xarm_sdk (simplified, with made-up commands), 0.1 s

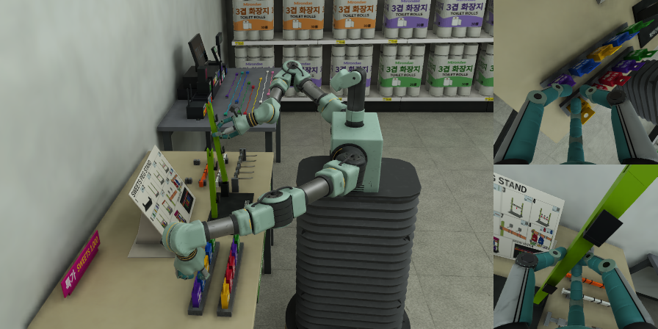R 585 -173 284, 93 11 -36, 5 -98 -17, 10, tips 0 -24 146, 3 6 145, -7 6 144. L 496 557 132, 3 -49 -87, 5 -87 49, 15, tips 0 16 146, 13 -7 146, -13 -8 146. Base. Camera 128 1670 1052, 16 -89 -44, -99 -16 -3
right.set_servo_cartesian([584.9, -173.3, 283.7, -154.7, -66.5, -20.5])
right.set_gripper_position(60)
right.move_thumb(0.0, -24.0, 146.2)
right.move_index(2.8, 5.6, 145.4)
right.move_middle(-6.9, 5.7, 144.4)
left.set_servo_cartesian([496.3, 557.4, 132.0, 150.8, 0.0, 3.5])
left.set_gripper_position(88)
left.move_thumb(0.0, 15.6, 146.5)
left.move_index(13.3, -7.4, 146.4)
left.move_middle(-13.4, -7.5, 146.4)
base.move(0.0, 0.0, 0.0)

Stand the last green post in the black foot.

right.set_servo_cartesian([585.0, -172.3, 278.6, -153.8, -66.8, -20.5])
right.set_gripper_position(150)
right.move_thumb(0.0, 6.0, 129.2)
right.move_index(-25.2, -14.9, 115.6)
right.move_middle(22.4, -12.5, 117.7)
left.set_servo_cartesian([496.0, 557.8, 132.2, 150.8, 0.0, 3.5])
left.set_gripper_position(91)
left.move_thumb(0.0, 15.7, 146.5)
left.move_index(13.5, -7.7, 146.6)
left.move_middle(-13.6, -7.8, 146.5)
base.move(0.0, -0.1, 0.0)
